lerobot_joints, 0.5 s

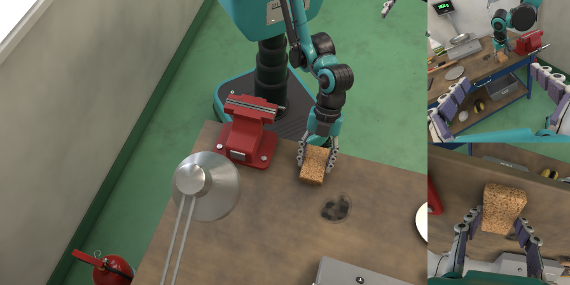R joints 0 56 147 -18 73 47, 681 -248 25, 30 -29 -91, 69 72 0, 61. L joints 21 37 163 72 87 90, 515 105 228, 40 -87 -30, -91 -41 -2, 116. Torso joints 288. Camera 1107 -645 1031, -52 15 -84, 41 91 -10
{"right_j1.pos": -0.3, "right_j2.pos": 55.9, "right_j3.pos": 146.8, "right_j4.pos": -17.6, "right_j5.pos": 72.7, "right_j6.pos": 46.8, "right_grip.pos": 52, "left_j1.pos": 21.2, "left_j2.pos": 36.5, "left_j3.pos": 162.6, "left_j4.pos": 72.4, "left_j5.pos": 86.7, "left_j6.pos": 89.9, "left_grip.pos": 100, "t1.pos": 288.4}

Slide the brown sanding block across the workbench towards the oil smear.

{"right_j1.pos": 2.1, "right_j2.pos": 58.0, "right_j3.pos": 143.2, "right_j4.pos": -17.1, "right_j5.pos": 71.9, "right_j6.pos": 44.4, "right_grip.pos": 44, "left_j1.pos": 21.2, "left_j2.pos": 36.5, "left_j3.pos": 162.6, "left_j4.pos": 72.4, "left_j5.pos": 86.7, "left_j6.pos": 89.9, "left_grip.pos": 100, "t1.pos": 288.3}
